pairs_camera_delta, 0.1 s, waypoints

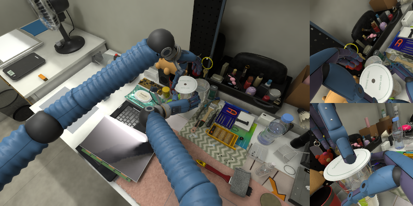R 137 -46 776, 30 -47 83, 95 11 -28, 87, tips 14 -10 144, 23 92 142, 6 92 142, -11 89 138. L 131 -104 697, 11 58 81, -81 52 -26, 116, tips 15 25 139, 23 -109 142, 6 -109 142, -10 -109 137. Camera 714, -8 -59 -80

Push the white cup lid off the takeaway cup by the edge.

R: position x=+0 y=-1 z=+0 rotation rx=-0.2 ry=+0.1 rz=+0.2 grip=-14 thumb thumb_x=+0 thumb_y=+15 thumb_z=+3 index index_x=-1 index_y=-14 index_z=-1 middle middle_x=+0 middle_y=-8 middle_z=-2 ring ring_x=+0 ring_y=-3 ring_z=+0 | L: position x=+1 y=+9 z=+12 rotation rx=+0.3 ry=-0.3 rz=-0.3 thumb thumb_x=+0 thumb_y=+0 thumb_z=-1 index index_x=+0 index_y=+1 index_z=+0 middle middle_x=+0 middle_y=+1 middle_z=+0 ring ring_x=+0 ring_y=+0 ring_z=+0
